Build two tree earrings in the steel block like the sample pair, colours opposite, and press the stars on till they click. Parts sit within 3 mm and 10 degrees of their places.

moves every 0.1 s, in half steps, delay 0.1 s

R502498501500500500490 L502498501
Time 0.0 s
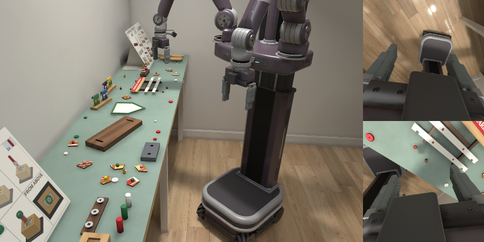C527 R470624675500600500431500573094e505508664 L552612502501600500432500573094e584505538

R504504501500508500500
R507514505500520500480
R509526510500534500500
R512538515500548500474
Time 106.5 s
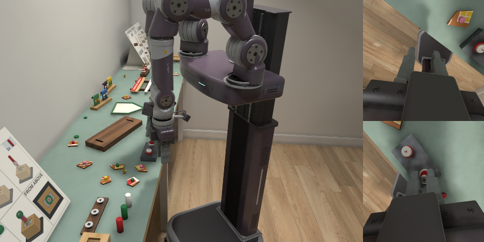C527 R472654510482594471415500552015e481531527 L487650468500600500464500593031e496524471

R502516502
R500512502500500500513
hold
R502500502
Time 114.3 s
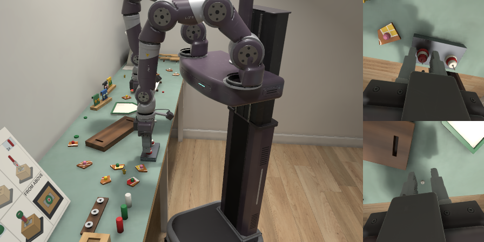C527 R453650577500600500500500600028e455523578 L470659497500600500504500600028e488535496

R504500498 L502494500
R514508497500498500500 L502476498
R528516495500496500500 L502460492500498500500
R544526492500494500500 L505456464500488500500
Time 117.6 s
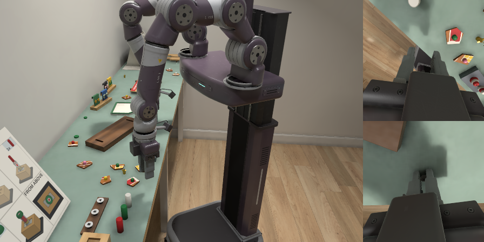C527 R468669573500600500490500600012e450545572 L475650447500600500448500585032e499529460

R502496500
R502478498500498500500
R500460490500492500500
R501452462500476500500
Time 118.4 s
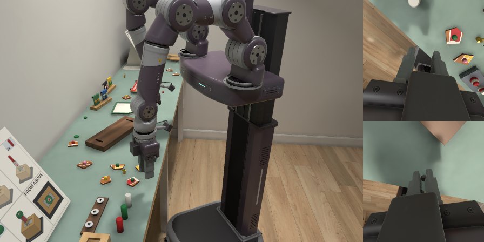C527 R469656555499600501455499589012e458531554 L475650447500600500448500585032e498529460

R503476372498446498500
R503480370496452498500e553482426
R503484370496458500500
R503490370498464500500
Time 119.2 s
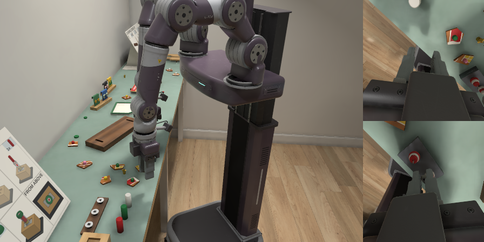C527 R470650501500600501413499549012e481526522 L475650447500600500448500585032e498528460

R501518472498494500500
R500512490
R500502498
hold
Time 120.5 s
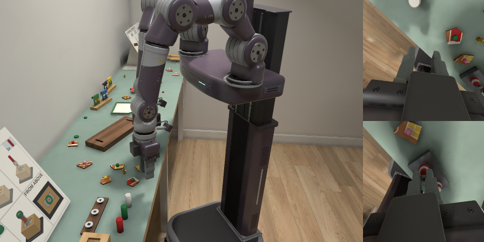C527 R470652495500600500411500546012e482530517 L475650447500600500448500585032e498528460

R502504504
R502506504
R500508502
R500506502
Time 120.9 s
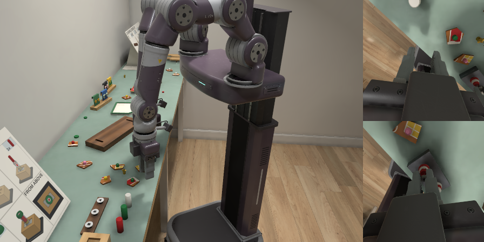C527 R471653495500600500411500546012e481531517 L475650447500600500448500585032e498528460

R500504502
hold
hold
R502498502
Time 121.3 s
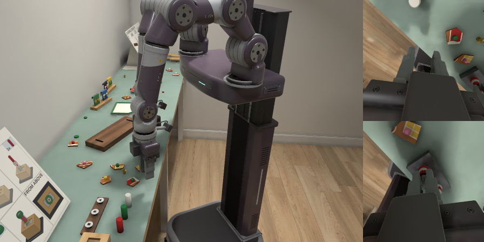C527 R471655495500600500411500546012e481532516 L475650447500600500448500585032e498528460

hold
R502502502
R500510502
R500510502500500500512
R502504502
hold
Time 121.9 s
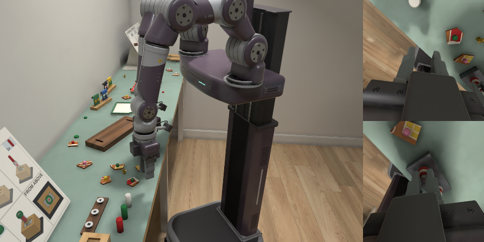C527 R470657495500600500411500546024e481534516 L475650447500600500448500585032e498528460

hold
R500488504 L506492494500496500500
R498470510 L517482481500492500500
R491464534498502500500 L527472465500486500500
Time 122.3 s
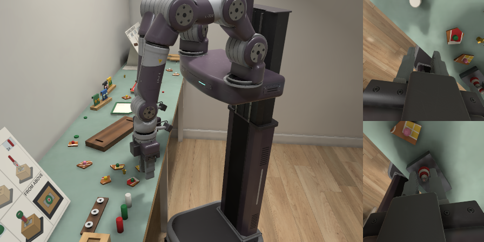C527 R471656495500600500411500546024e481533516 L476650446500600500447500585032e499528460

R478474569498504500500 L538464453500480500500
R468486601500508500500 L536466455500482500500
R464490623502512500500 L527474467500486498500
R465494627502516500503 L513486482498492498500
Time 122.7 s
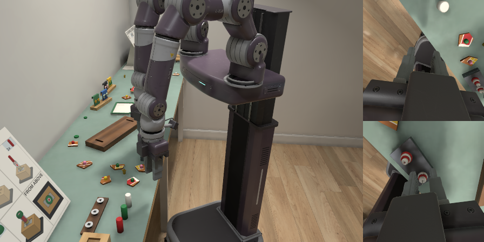C527 R466651509500600499413501549024e475526524 L483643437499600500437499578032e506523455

R472496621500520500500 L504492494
R478498617500522500500 L502496500
R482498623500526498500
R481498631502532500500
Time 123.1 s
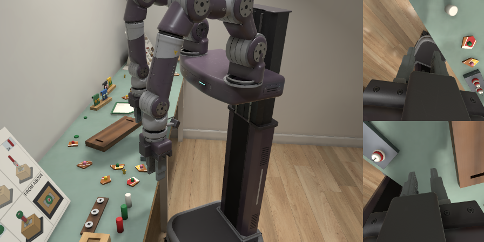C527 R459650536500600499421500561027e463523540 L484641434500600500434500575032e507521453

R485500638502538500500
R489500638502540500500
R493502636502542500500
R497504634504544502503
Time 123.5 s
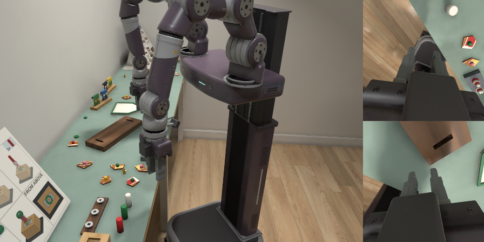C527 R455650562501600499437502577027e454523567 L485641434500600500434500575032e507521453

R503504638504546502500
R505504638502544500500
R509506634502540500500
R513506633504536500500
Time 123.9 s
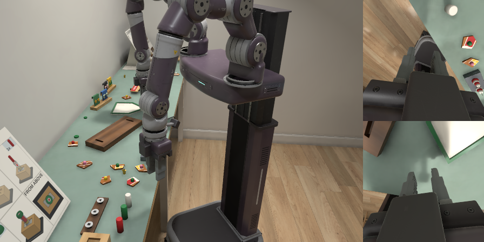C527 R455651596500600498469502595030e455524598 L484641434500600500434500575032e507521453

R517508637504534500500
R517508627502528500500
R515506597500518500500
R512502568500510500500
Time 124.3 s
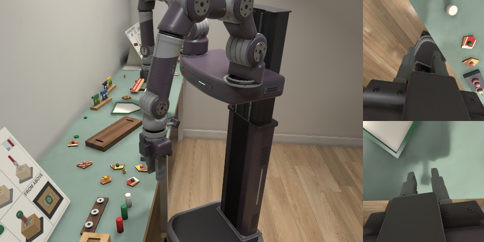C527 R459653625500600500494500600030e465527621 L484641434500600500434500575032e507521453

R508500558500508502500
R508500556500508502500
R512502554500508502500
R514504547500506500500
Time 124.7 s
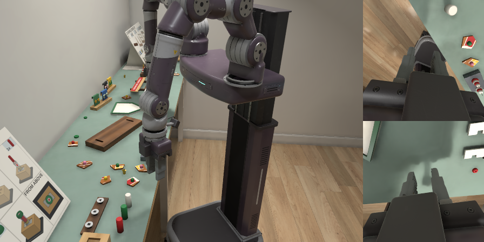C527 R461654637500600500500500600030e468528631 L484641434500600500434500575032e507521453

R513504540500504500500
R513504534
R513504532502502502500
R513504534502504502500
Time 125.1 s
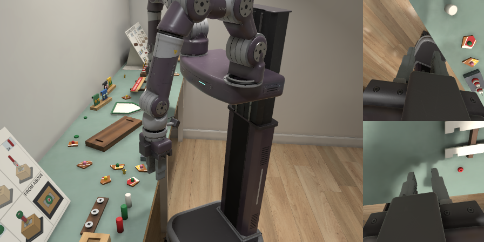C527 R463655647500600499504501600030e473530637 L484641434500600500434500575032e507521453

R513504532500504500500
R513504534
R518510549500502500500
R524518563500504500500
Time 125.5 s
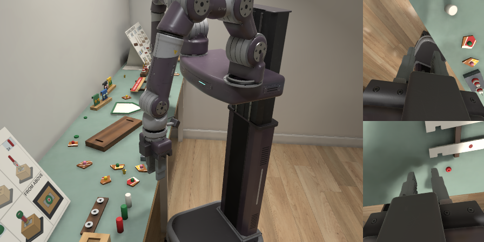C527 R466657656500600499506501600030e477533640 L484641434500600500434500575032e507521453

R520522553
R515522533502502500500
R507512514
R502502502
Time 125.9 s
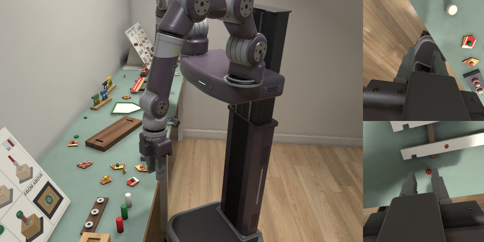C527 R470661667500600499508501600030e481539646 L484641434500600500434500575032e507521453

hold
hold
hold
hold
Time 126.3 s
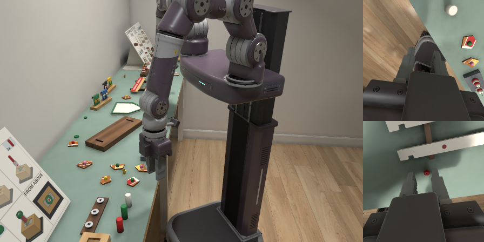C527 R470662668500600500509500600030e481540646 L484641434500600500434500575032e507521453

R502498498
R504498494
hold
hold
hold
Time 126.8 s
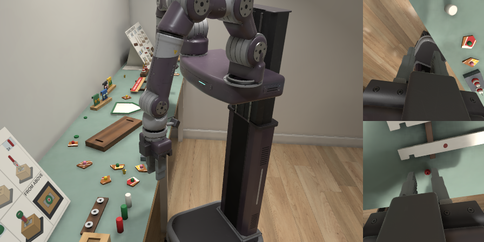C527 R471662667500600500509500600030e481540646 L484641434500600500434500575032e507521453

R502512504
R504524510500502500500
R506524508
R504520502
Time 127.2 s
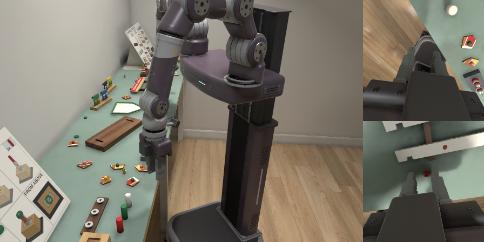C527 R471665668500600500509500600030e481543647 L484641434500600500434500575032e507521453

R502514500
R502506498500500500470
R502500500
hold
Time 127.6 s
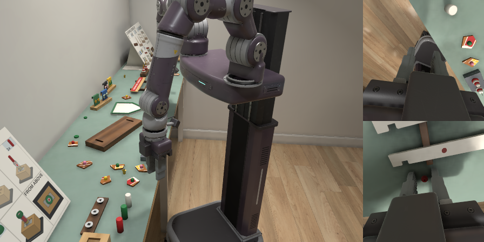C527 R471668669500600499509501600030e482546648 L484641434500600500434500575032e507521453

hold
R502496498
R500480496
R498460488
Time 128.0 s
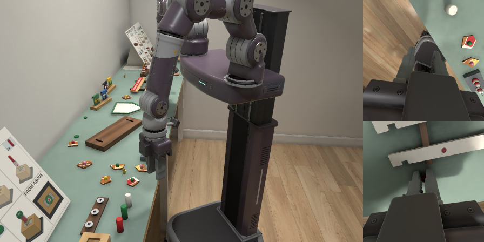C527 R471668669500600499509501600011e482546648 L484641434500600499434500575032e507521453

R489450462
R478448431500498500500
R469454405500496500500
R466464387500494500500
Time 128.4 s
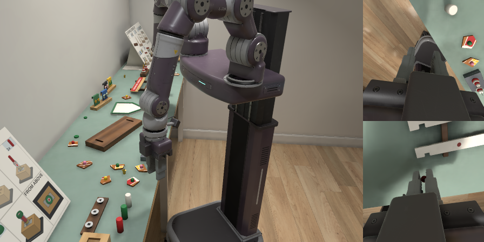C527 R467657658500600501508499600011e479535643 L485641434500600499434500575032e507521453

R470472381498490500500
R474478381498488500500
R482484387498486500500
R486486393498484500500
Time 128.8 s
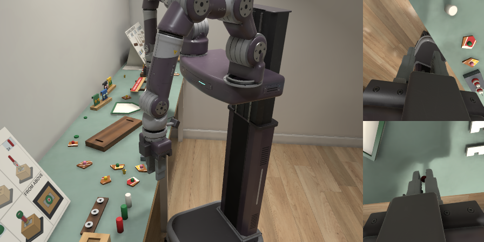C527 R461652632500600500501500600011e467526629 L484641434500600499434500575032e507521454

R488488391498480500500
R490488382498476500500
R492490376498472502500
R497492372498466502500
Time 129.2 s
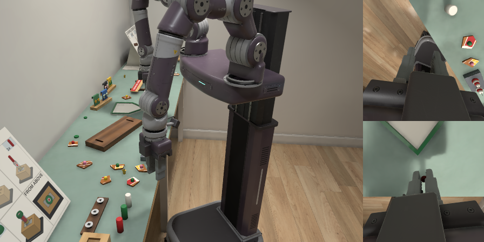C527 R457650607500600501485499599011e457523611 L484641434500600499434500575032e507521454

R501492372498462500500
R505492372498460500500
R508494376496458500500
R512496374496456500500
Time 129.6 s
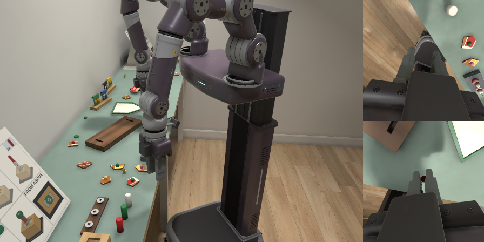C527 R457648579500600501457499590011e450522582 L484641434500600499434500575032e507521454

R516498375496458500500
R518498375498460500500
R523500373498462500500
R524502375496466500500
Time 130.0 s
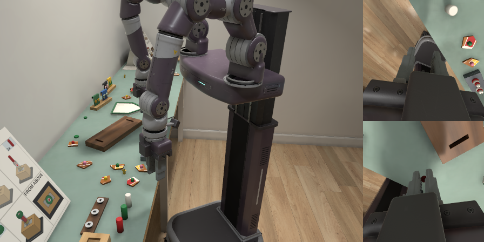C527 R461648551500600501431499573011e456521552 L484641434500600500434500575032e507521454

R526502377496470500500
R530504379498476500500
R532508387498480500500
R529510407498486498500
